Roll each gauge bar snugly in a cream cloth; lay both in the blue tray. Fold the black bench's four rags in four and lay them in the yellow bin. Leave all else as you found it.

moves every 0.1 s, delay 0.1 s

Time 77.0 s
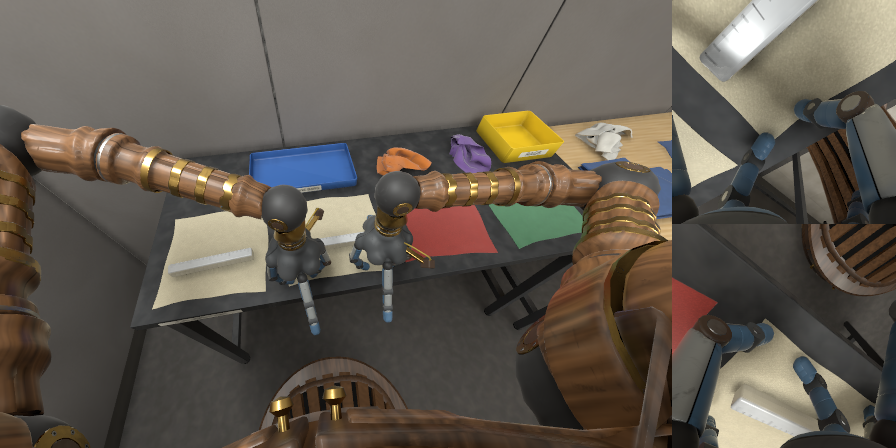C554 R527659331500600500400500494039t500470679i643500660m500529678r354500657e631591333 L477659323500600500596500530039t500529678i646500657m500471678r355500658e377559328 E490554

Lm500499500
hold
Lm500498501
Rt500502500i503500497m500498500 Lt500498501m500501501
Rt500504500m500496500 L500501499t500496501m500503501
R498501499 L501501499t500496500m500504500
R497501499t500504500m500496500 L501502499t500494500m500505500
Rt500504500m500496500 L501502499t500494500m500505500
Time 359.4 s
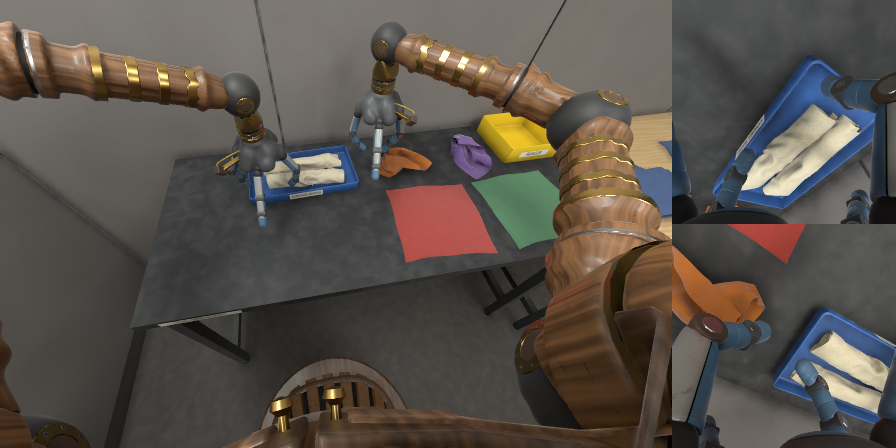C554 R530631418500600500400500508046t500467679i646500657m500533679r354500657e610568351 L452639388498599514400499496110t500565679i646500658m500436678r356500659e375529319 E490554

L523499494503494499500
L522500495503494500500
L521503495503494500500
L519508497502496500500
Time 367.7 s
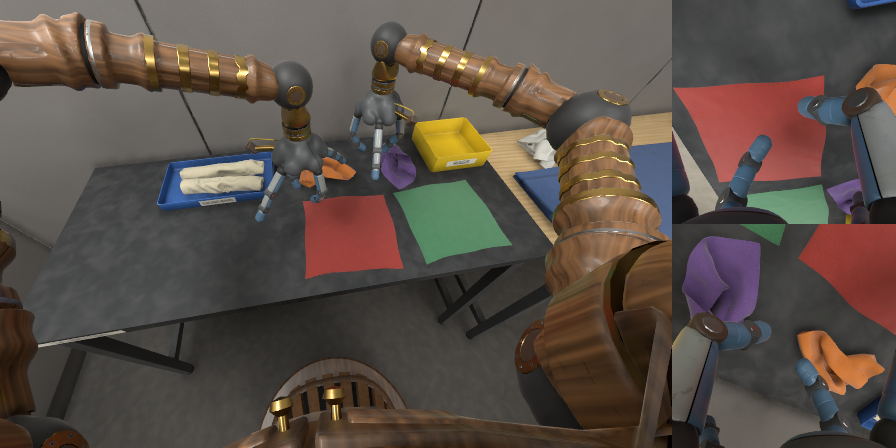C554 R530631418500600500400500508046t500467679i646500657m500533679r354500657e610568351 L479632373500600500429500570049t500534679i646500657m500466679r354500657e389531328 E490554

B500438500
B500439500
R498499499500500500500 B500442500
B500446500
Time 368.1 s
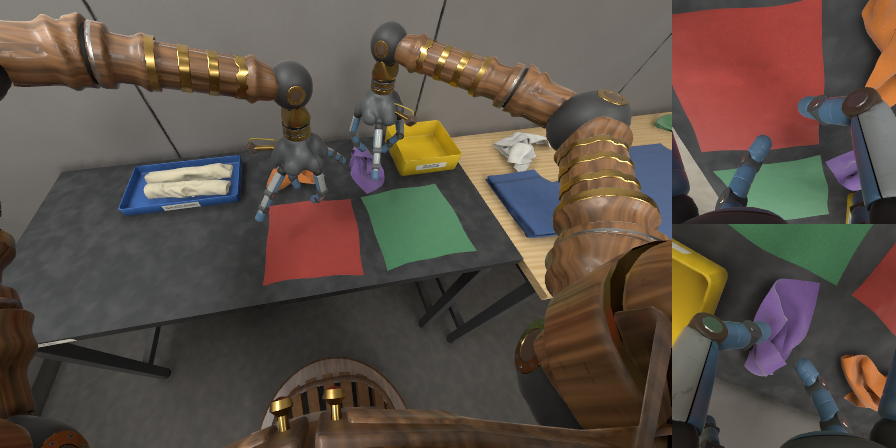C554 R530631418500600500400500508046t500467679i646500657m500533679r354500657e607568350 L479632373500600500429500570049t500534679i646500657m500466679r354500657e386531328 E490554

B500449500
R498498498 B500453500
B500459500
B500464500
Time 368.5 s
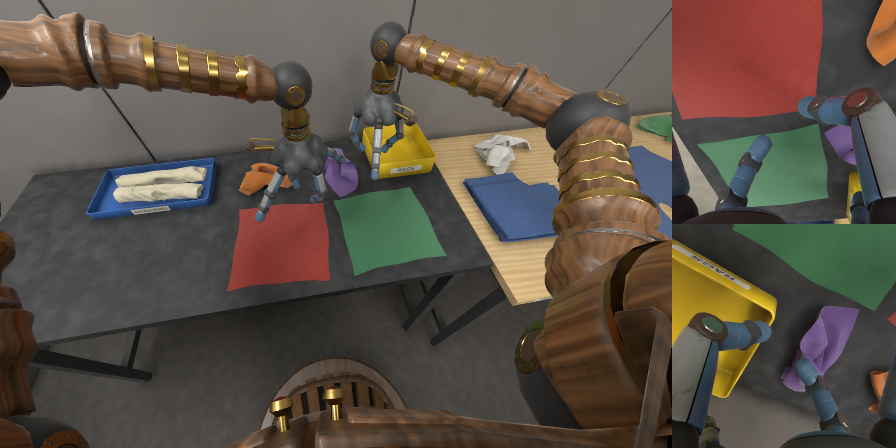C554 R529631418500600500400500508046t500467679i646500657m500533679r354500657e609568351 L478632373500600500429500570049t500534679i646500657m500466679r354500657e388531328 E490554

B500470500
B500476500
B500482500
B500489500
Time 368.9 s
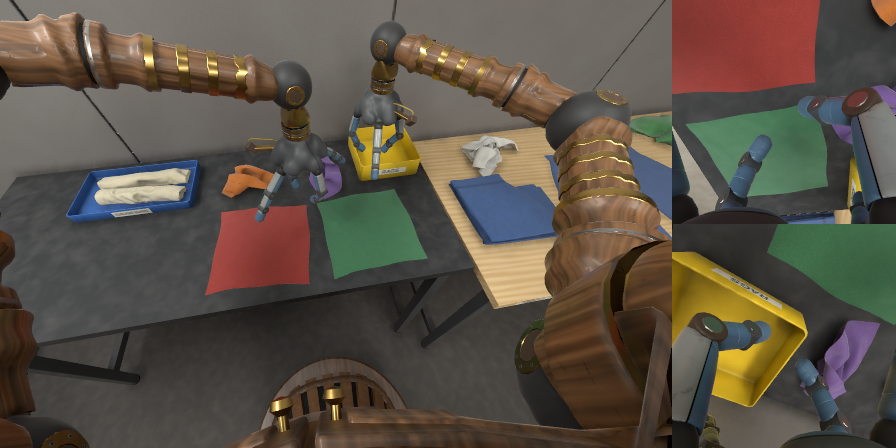C554 R529631418500600500400500508046t500467679i646500657m500533679r354500657e608568351 L478632373500600500429500570049t500534679i646500657m500466679r354500657e387531328 E490554

B500495500
hold
hold
hold
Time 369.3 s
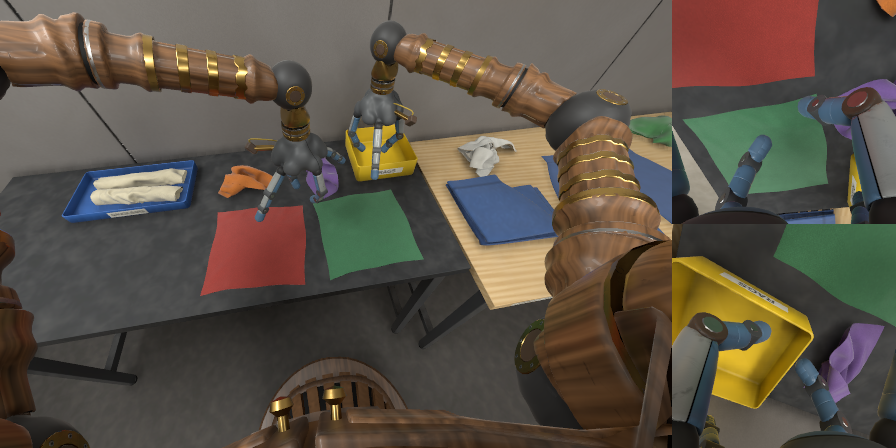C554 R529631418500600500400500508046t500467679i646500657m500533679r354500657e610568351 L478632373500600500429500570049t500534679i646500657m500466679r354500657e389531328 E490554

hold
R495500493500503500500t500502500m500498500 L494500496500501500500t500498500m500502500
R489501486500507500500t500502499i499500501m500497499 L487501494500503500500t500499500
R483502480500510500500t500509496i495500505m500488495r503500503 L480502491500505500500t500495498i497500503m500508497r502500502
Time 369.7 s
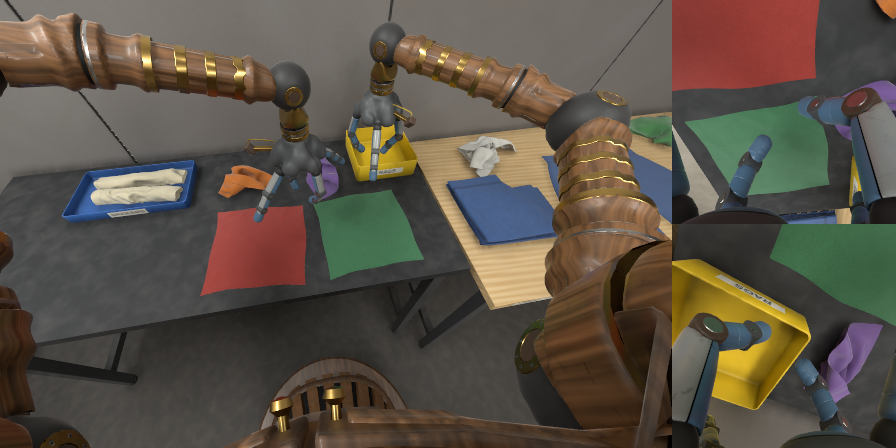C554 R527631415500600500401500514044t500468679i646500657m500532679r354500657e610568351 L476632372500600500430500572047t500533679i646500657m500467679r354500657e386531327 E490554

R479503475500512500500t500501500i499500500m500499500r501500500 L475504488500506500500t500497500i501500500m500503500r499500500
R476504472500514500500t500505498i497500502m500492497r502500502e494503503 L471504488500506500500t500496499i498500501m500506498r501500502
R475504470500516500500t500497502i503500498m500504503r498500498 L470504487500507500500t500501501i501500499m500499501r499500500
R475504469500516500500t500502499i501500500m500497499r500500501 L470505486500507500500t500499499m500502499r501500501
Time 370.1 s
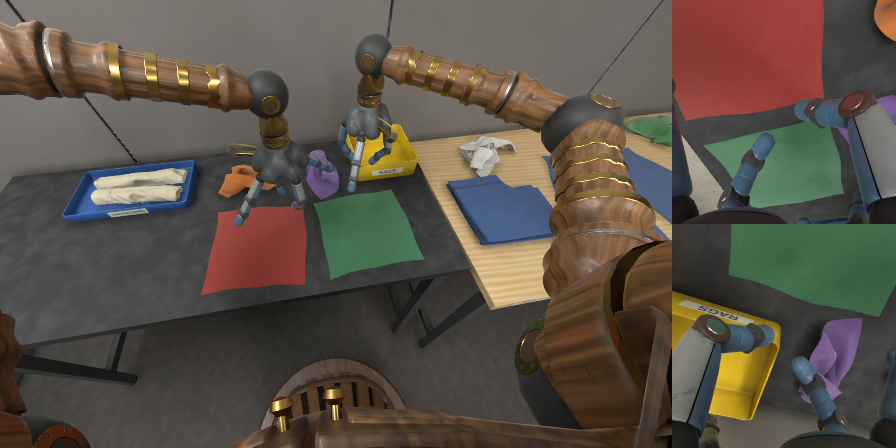C554 R518633404500600501406500535032t500473677i644500659m500525676r355500658e609570352 L464634367500600500438500579038t500529678i642500661m500472677r354500658e377531321 E490554

R475505470499516500500t500497502i502500498m500505502r499500499 L470505487500507500500t500494498i500500499m500508497r503500503
R475505470499516500500 L470504487500507500500t500500501i503500497m500500501r500500499
R475505469499516501500i501500499r498500498 L470505487500507500500t500497499i502500498m500504498r501500501
R475505469499516501500e486504506 L470505486500507500500t500503502i506500495m500494503r497500498
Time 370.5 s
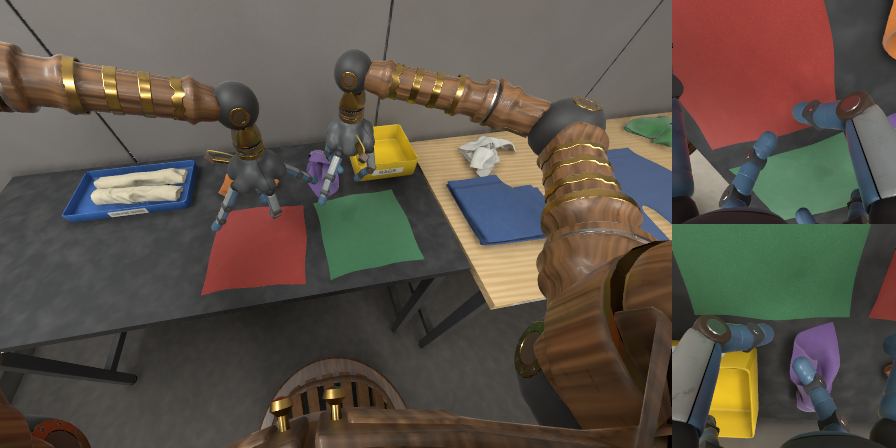C554 R508635392500600501416500555039t500471679i645500658m500529678r354500658e605572353 L453636363500600501446500584033t500527678i640500663m500475677r356500660e368531314 E490554

R475505469500515500500e483503507 L471504486499507500500i503500497
R476504469500515500500e484507506 L470504487499507501500i505500496
R476505470499516500500e481508507 L470505487500507501500i503500497
R476506470499516500500e480508507 L471505486500507500500
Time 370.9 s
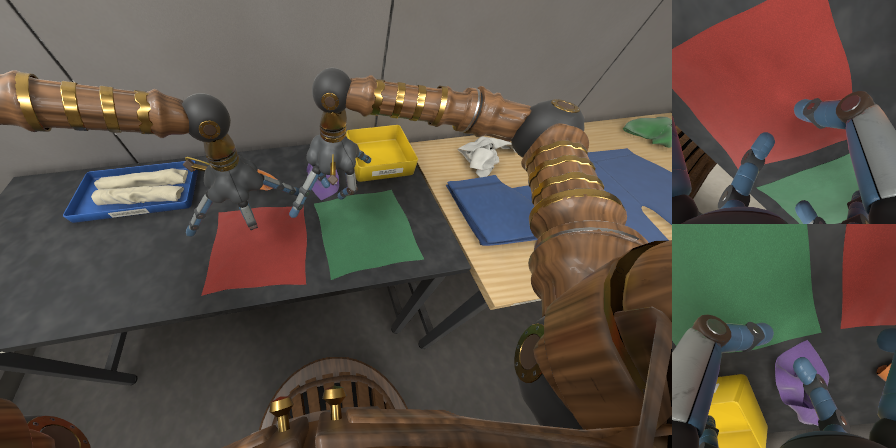C554 R496638378501600501435500576040t500470679i646500657m500530678r354500657e597575357 L438639357500600500457500590039t500529679i645500659m500470679r355500658e356531303 E490554

R475505469500516501500e481509506 L470505487500507500500
R476504470500516501500e478508506 L470504487500507500500
R476505469499515500500e478509506 L471505487500507500500
R476505469499515500500e476508506 L472505487500507501500
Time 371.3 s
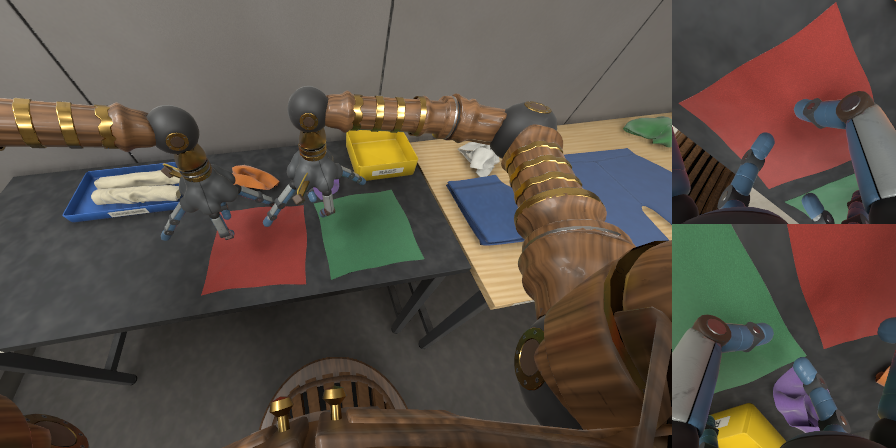C554 R486641366500600501453500588040t500470679i646500657m500530678r354500657e591577359 L426641352501600500467500594040t500529679i646500657m500470679r355500658e350532294 E490554

R476506471500515501500e476509505 L473507487500507501500
R480512475500514501500e479513503 L478515490500506500500
R485519480500511501500e483515501 L486522493500504500500
R492524488e491516499 L493523496
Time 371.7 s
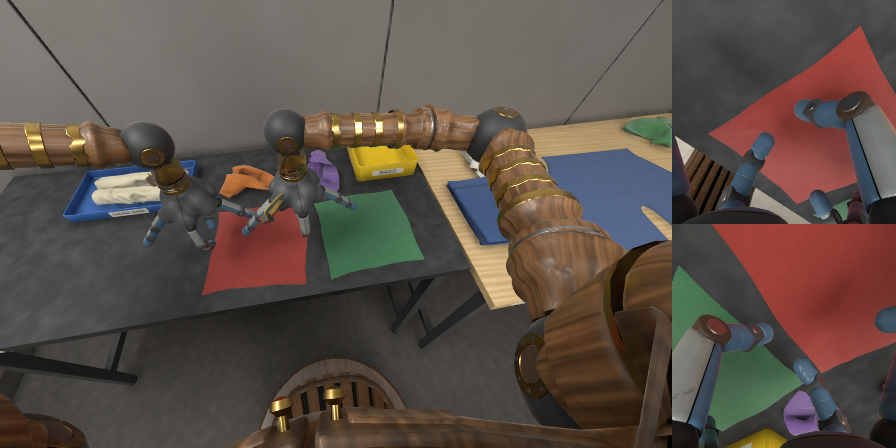C554 R476645355500600501474500597040t500470679i646500657m500530678r354500657e580581362 L415647348501600500476500597040t500529679i646500657m500470679r355500658e343534285 E490554

R499524496499501500500e498514498 L499520498
R502519499 L502515499
R501513499500500501500 L502510499
R501506498 L501505499
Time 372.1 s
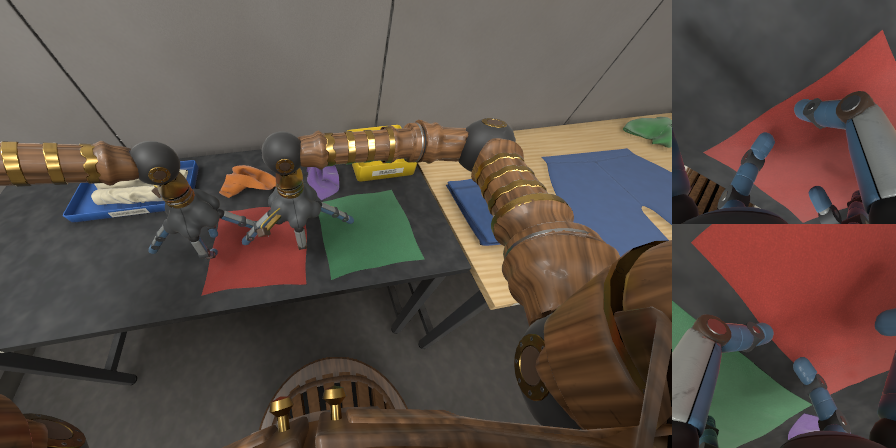C554 R475655353501600500477500597040t500470679i646500657m500530678r354500657e578587361 L414655347500600500477500597040t500529679i646500657m500470679r355500658e342540285 E490554

hold
hold
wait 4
L502499500
hold
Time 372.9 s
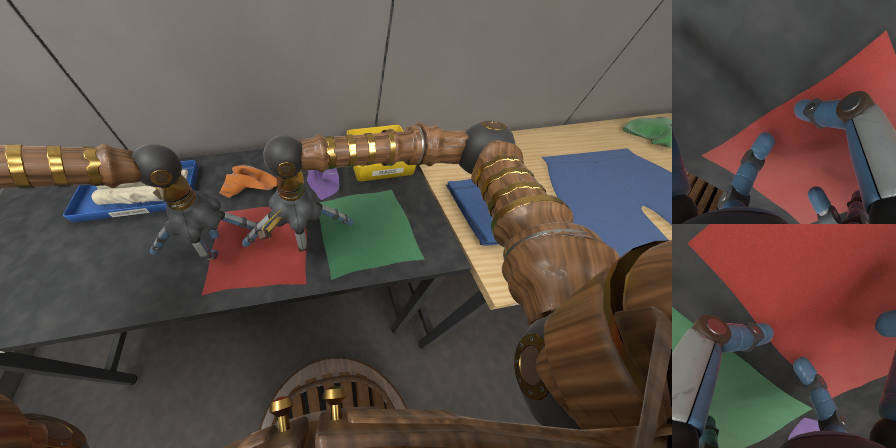C554 R474656353500600500477500597040t500470679i646500657m500530678r354500657e578588361 L414656347500600500477500597040t500529679i646500657m500470679r355500658e342541286 E490554

L502499499
hold
hold
R501502500 L501501499
R501505500 L501503499
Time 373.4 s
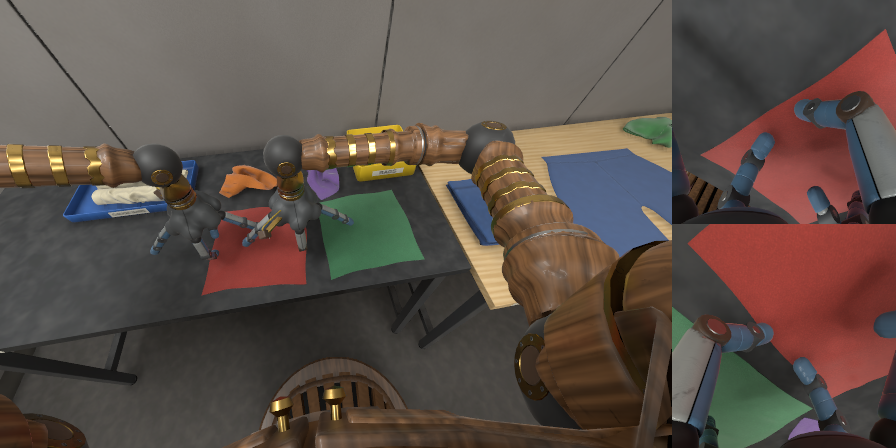C554 R474656353500600500477500597040t500470679i646500657m500530678r354500657e578588361 L414656347500600500477500597040t500529679i646500657m500470679r355500658e342541286 E490554

R501506499 L501504500
R501505499 L501504500
hold
hold
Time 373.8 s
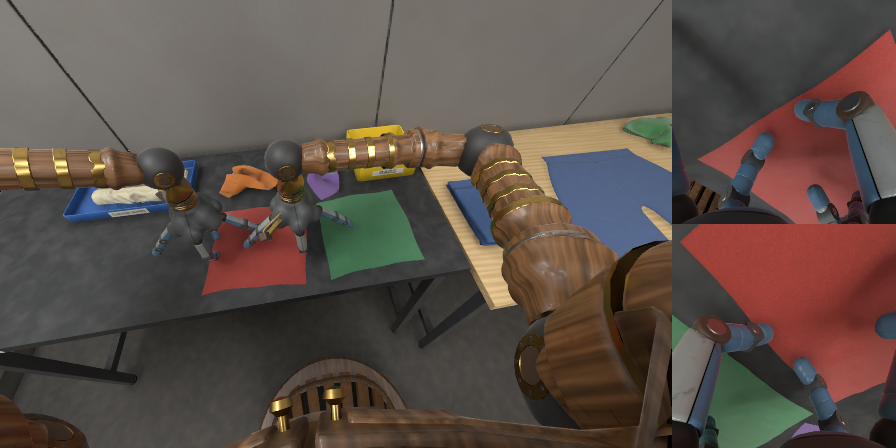C554 R475659353500600500477500597040t500470679i646500657m500530678r354500657e578590360 L414658347500600500477500597040t500529679i646500657m500470679r355500658e342542287 E490554

hold
R501500499
R501501499 L501500499
R501502499
R501502499 L501500499
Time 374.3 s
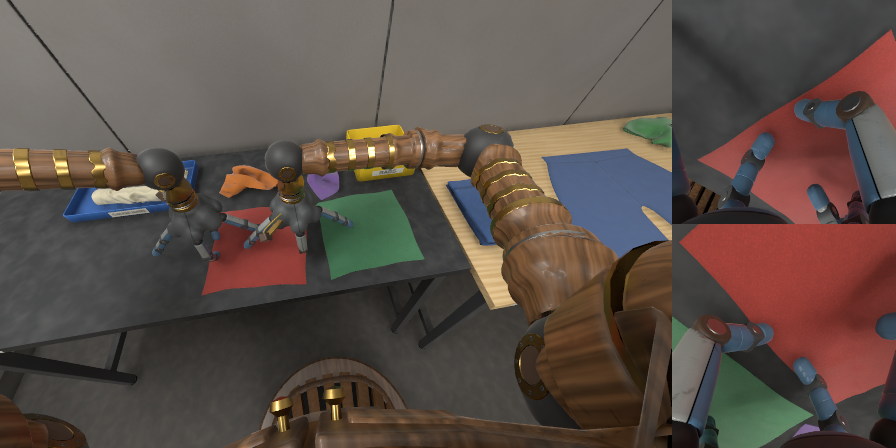C554 R474659353500600500477500597040t500470679i646500657m500530678r354500657e578590360 L414659347500600500477500597040t500529679i646500657m500470679r355500658e342542287 E490554

R501502499 L501500499
L501500499
L501500499
R501501499
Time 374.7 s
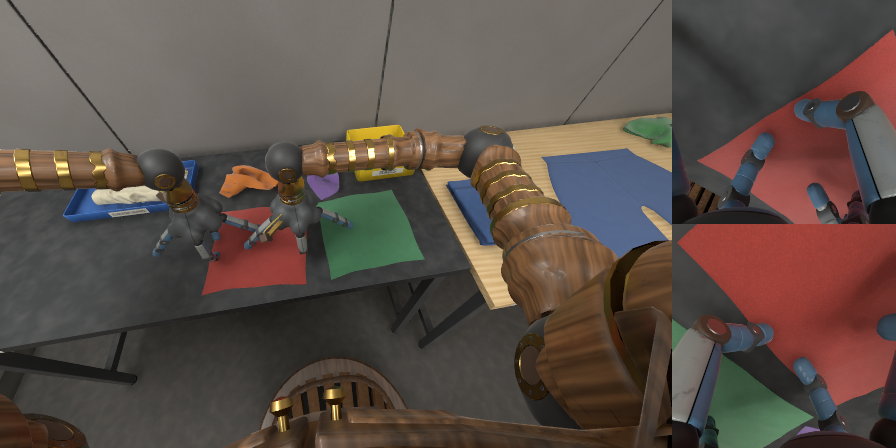C554 R474660353500600500477500597040t500470679i646500657m500530678r354500657e578590360 L414659347500600500477500597040t500529679i646500657m500470679r355500658e342543287 E490554

L501500500
Rm501500501
R501501500 L501500499
hold
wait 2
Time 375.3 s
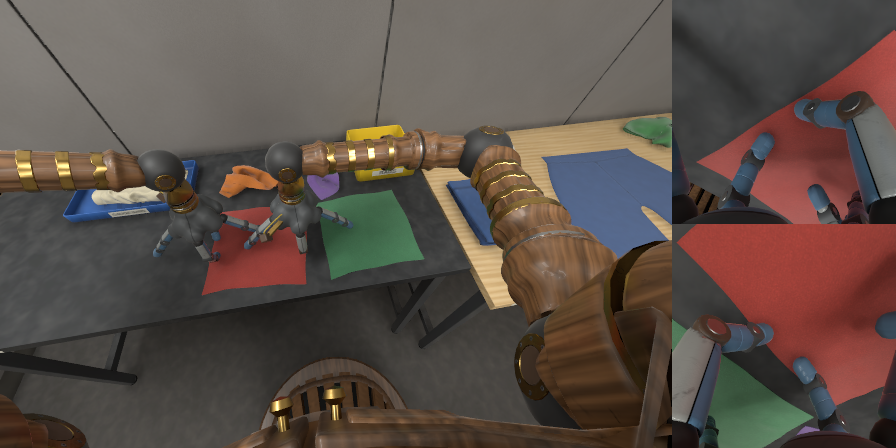C554 R474660353500600500477500597039t500470679i646500657m500529679r354500657e578590360 L414659347500600500477500597040t500529679i646500657m500470679r355500658e342543287 E490554

hold
L501500500
R501502499t500499501m501501501 L501501500
hold
R501501499m501502501
Lt500501500
L501501499
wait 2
Rt500503500m500498500 Lt500498500m500502500
Rt500505500m500495500 Lt500495500m500504500
Rt500505500 Lm500504500
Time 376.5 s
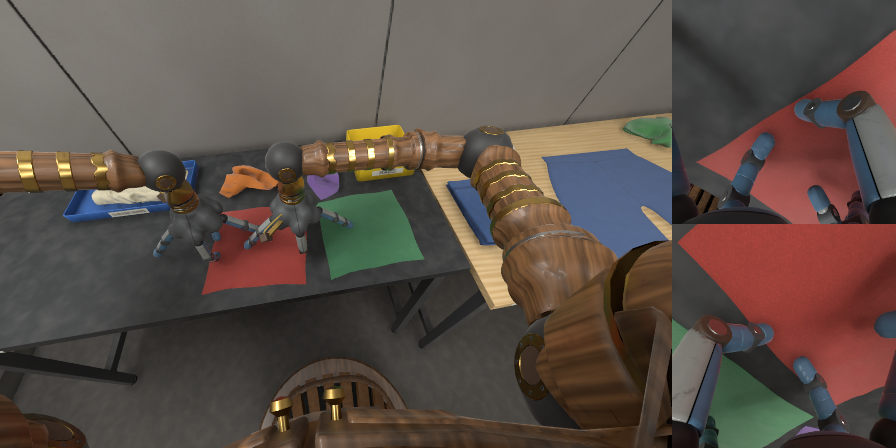C554 R474660353500600500477500597038t500471679i646500657m500529679r354500657e578590360 L414660347500600500477500597039t500529679i646500657m500471679r355500658e342543287 E490554

Rt500505500m500495500 Lt500496500m500504500
Rt500505500m500495500 L501501499t500496500m500504500
Rt500505500m500495500 Lt500496500
Rt500505500m500495500 Lt500496501m500504501
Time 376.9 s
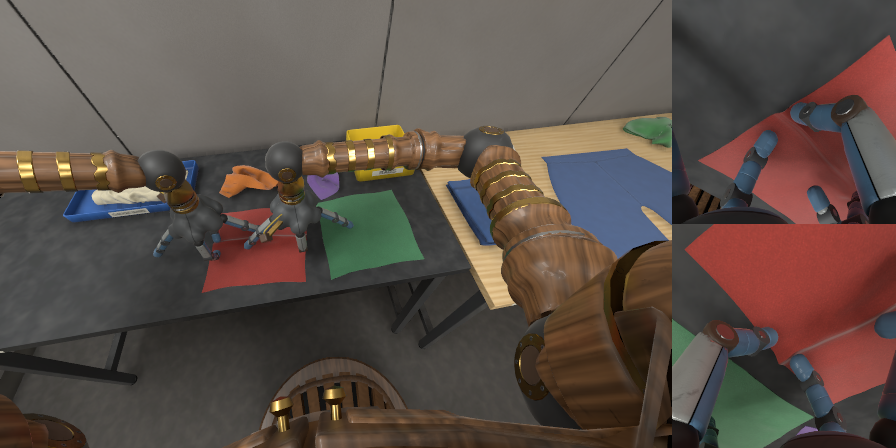C554 R474660353500600500477500597025t500478679i646500657m500523679r354500657e578591360 L414660347500600500477500597027t500523678i646500657m500477678r355500658e342543287 E490554

Rt500505500m500495500 Lt500496501
Rt500505500m500495500 L501502499t500496500m500504500
Rt500505500m500495500 L501502499t500495500m500505500
Rt500505500m500495500 Lt500495500
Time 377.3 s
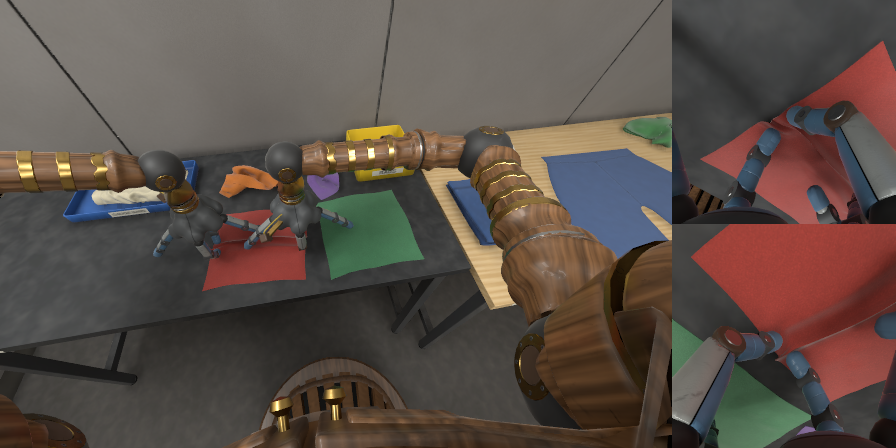C554 R474660353500600500477500597012t500485679i646500657m500517679r354500657e578591360 L414660347500600501477499597016t500517679i646500657m500481678r355500658e342543287 E490554

R501502500t500505500m500496500 Lm500504501
Rt500505500m500495500 Lt500496500m500504500
Rt500505500m500495500 L501501499t500496500m500504500
R502502499t500505500m500494500 Lt500496500m500504500
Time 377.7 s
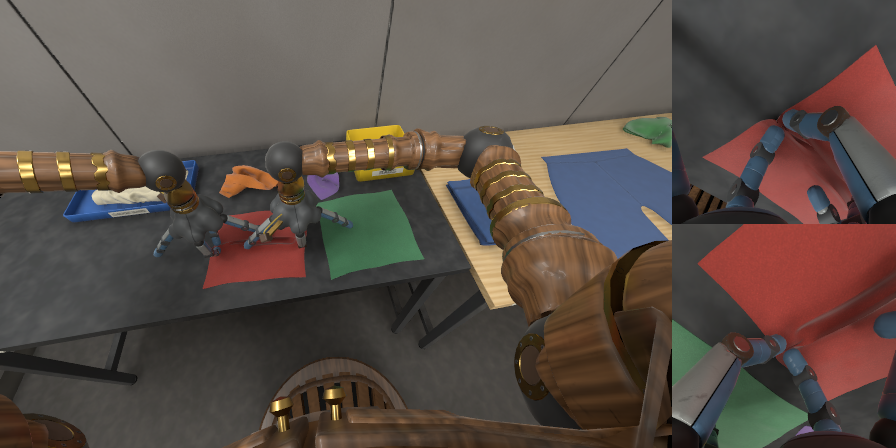C554 R474660353500600500477500597002t500490679i646500657m500512679r354500657e578591360 L414660347500600501477499597005t500512679i646500657m500487678r355500658e342543288 E490554

R502502499t500505497i499500501m500493496r501500501 Lt500495500m500504500
R501502499t500512493i494500505m499484491r506500505 Lt500498500m500501500
Rt500518489i493500506m499476485r507500506 Lt500493496i498500502m500509495r501500500
Ri492500506m499475485r508500506 Lt500488493i493500506m500518490r504500504
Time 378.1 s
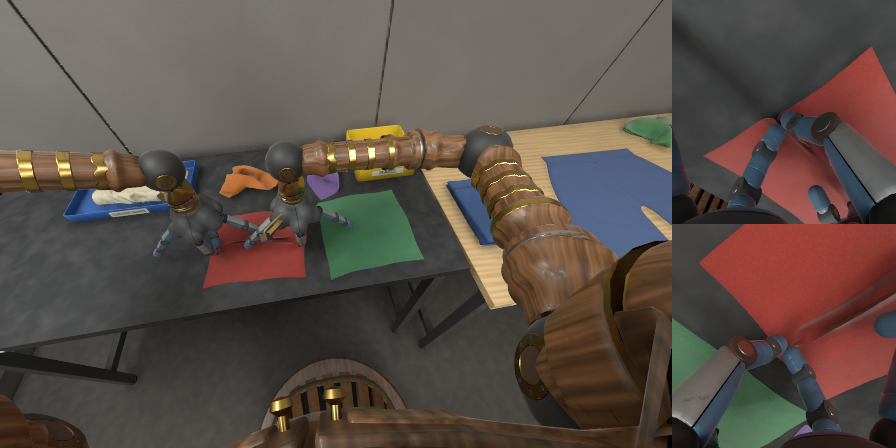C554 R474660353500600500477500597000t500491680i645500659m501511680r355500659e578590360 L414659347500600500477500597001t500509680i646500657m500488680r355500658e342543288 E490554

Ri492500506r508500506 Lt500484490i492500506m501523485r508500506
Ri492500506r508500506 L501501499i492500506m501523486r508500506
Rt500518489i492500505r508500505 Li492500506r508500506
Ri492500505r508500505 Li492500505r508500505
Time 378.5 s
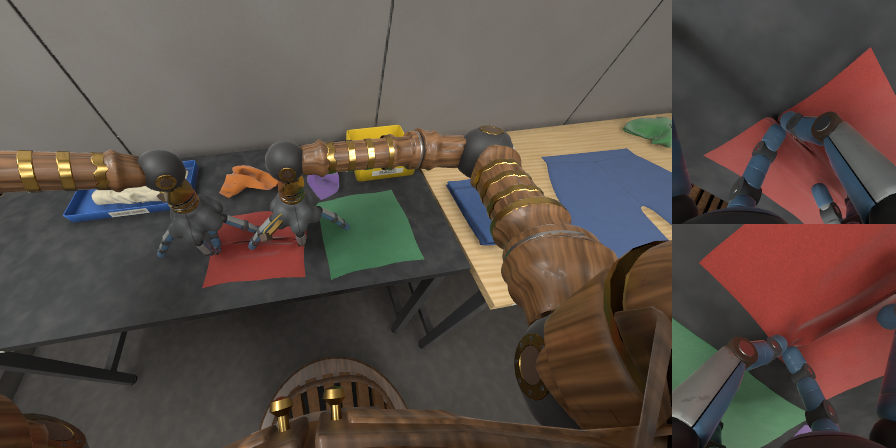C554 R474659353500600500477500597000t500491680i635500667m501510680r365500666e578590360 L414660347500600500477500597000t500508679i638500664m499489679r363500665e342543288 E490554

Ri492500505r508500505 L501502499i492500505r508500505
Ri492500505r508500505 Li492500505r508500505
Ri491500505r509500505 Li492500505r508500505
Rr507500504 L501501499i492500505r507500504
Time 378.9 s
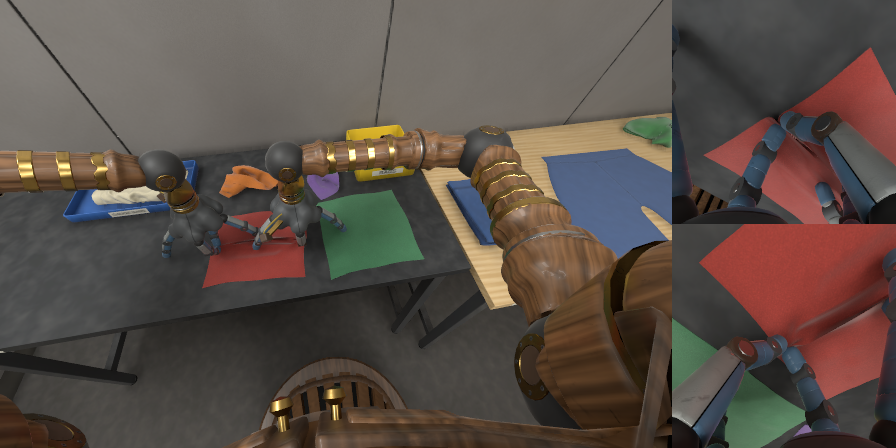C554 R474659353500600500477500597000t500491680i625500673m501510680r375500673e578590360 L414660347500600500477500597000t500508679i628500670m499489679r373500672e342543288 E490554

Ri495500502r505500502 Li491500504r504500502
Ri496500502r504500501 Li493500504
Rr503500501 Li495500502r502500501
L501502499r502500501
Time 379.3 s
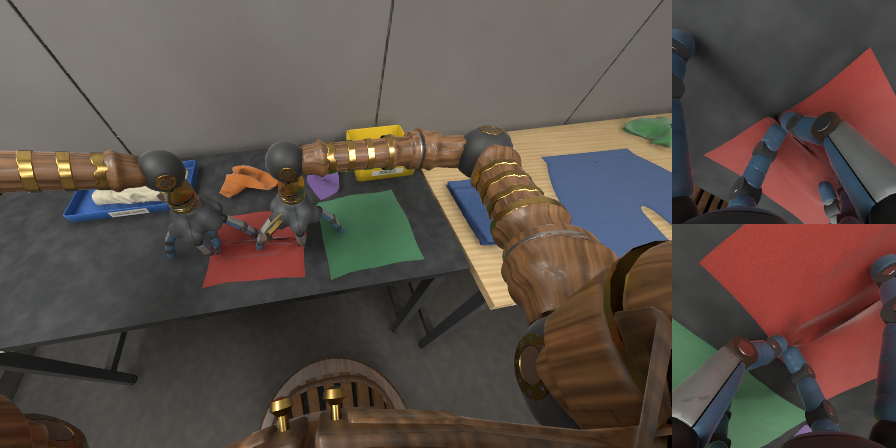C554 R474659353500600500477500597000t500491680i617500677m501510680r384500677e578590360 L414660347500600500477500597000t500508679i618500676m499489679r379500675e342543287 E490554

hold
hold
R501502499 Lr501500500
L501501499
Lr502500500
Lr503500501
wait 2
R501500499 L501499500
R501498499 L500496500
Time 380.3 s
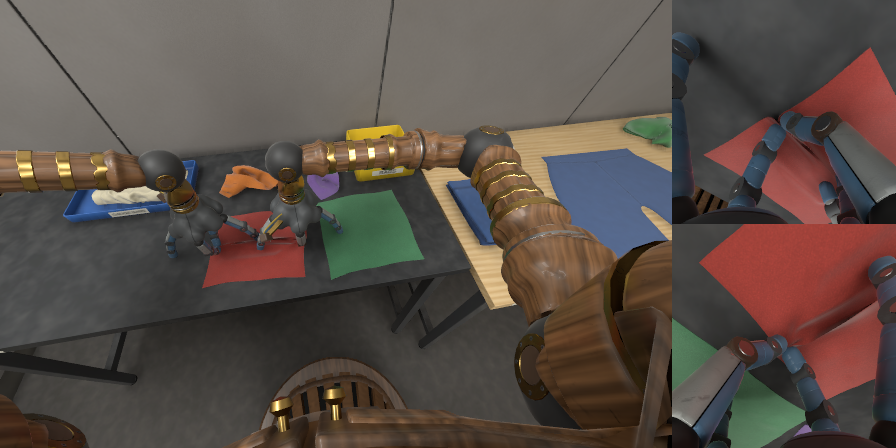C554 R474659353500600500477500597000t500491680i616500677m501510680r385500677e578590360 L414660347500600500477500597000t500508679i616500677m499489679r384500677e342543287 E490554

R502494500 L500493500
R502491500 L501490500
R502489500 L501488500499500501500
R501488500 L500488500
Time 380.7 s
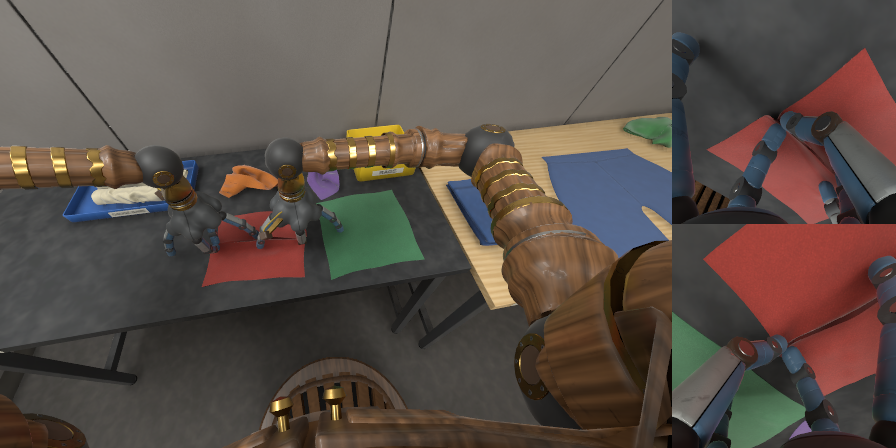C554 R475657353500600500477500597000t500491680i616500677m501510680r385500677e579589360 L414657347500600500477500597000t500508679i616500677m499489679r385500677e342541286 E490554

R501490501 L500489500
R501492500 L500491500
R501494500 L500494500
R501496500 L501495500
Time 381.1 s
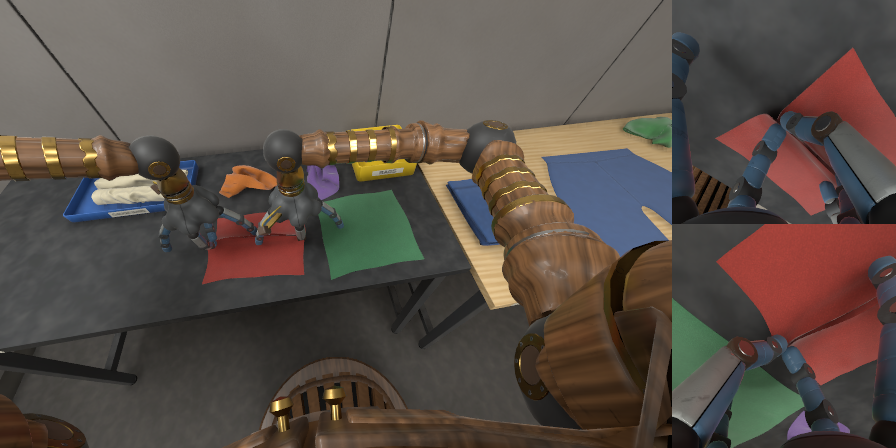C554 R475653354500600500477500597000t500491680i616500677m501510680r385500677e579587361 L414652348499600500477500597000t500508679i616500677m499489679r385500677e343538286 E490554

hold
R501499499
hold
hold
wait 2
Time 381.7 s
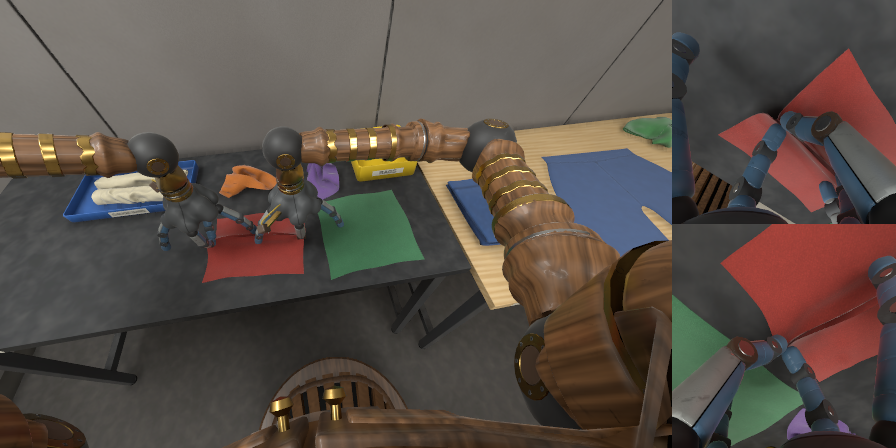C554 R475652354500600500477500597000t500491680i616500677m501510680r385500677e579587361 L414651348500600499477500597000t500508679i616500677m500489679r385500677e343538286 E490554

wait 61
R501495501 L500496501
R501491503 L500492503
R501488505 L500488506
R501486507 L500485507
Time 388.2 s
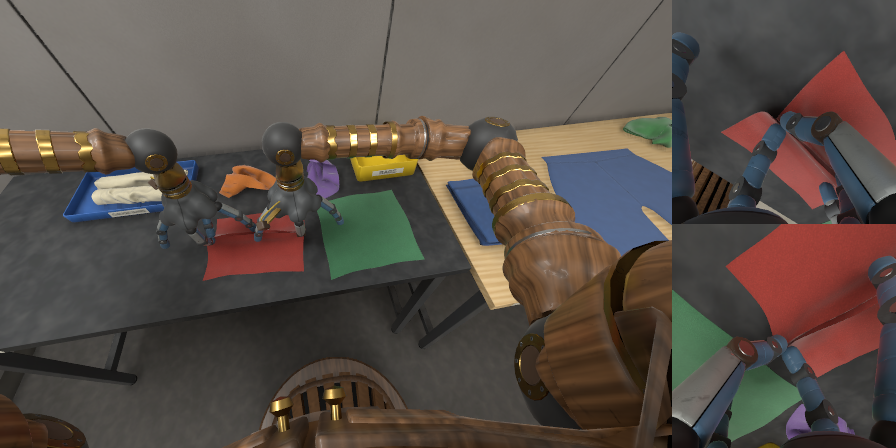C554 R475649355500600500477500597000t500491680i616500677m501510680r385500677e579585361 L414649350500600500477500597000t500508679i616500677m500489679r385500677e343536286 E490554

R500483509e498487503 L500483508
R500482509 L500482509
R500481509 L500482509
R500481509 L500481509
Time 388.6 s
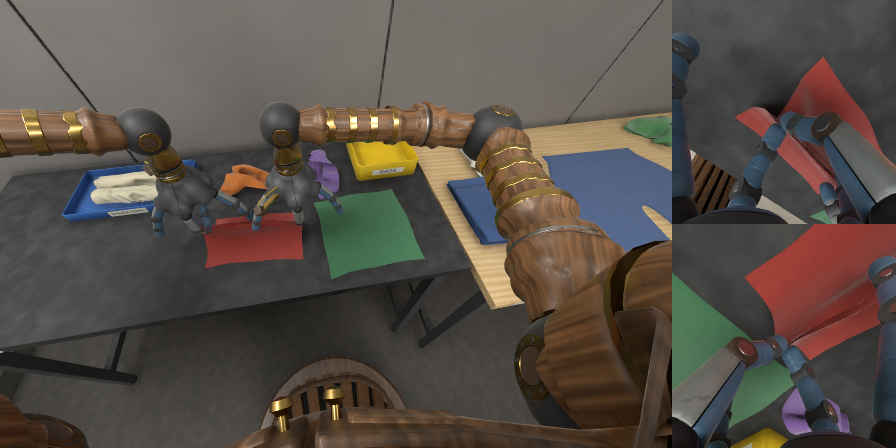C554 R474641359500600500477500597000t500491680i616500677m501510680r385500677e578579362 L413640354500600500477500597000t500508679i616500677m500489679r385500677e344532286 E490554

R500482509 L500482509
R500482509 L500482509
R500481510 L500481509
R500482509 L500482509
